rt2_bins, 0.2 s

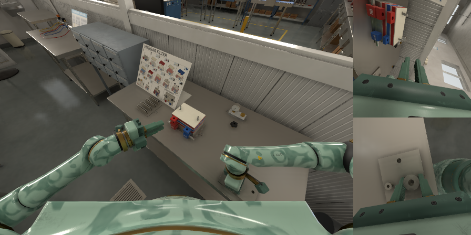R 191 -262 25, -28 -35 -89, -77 63 0, 32. L 374 63 212, 56 -81 -18, 18 -9 98, 13. Base. Head 0 52. Camera 117 0 594, 61 0 -79, 0 -100 0

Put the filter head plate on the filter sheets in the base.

0 128 128 134 128 128 128 205 128 128 128 128 128 128 224 128 128 128 128 128
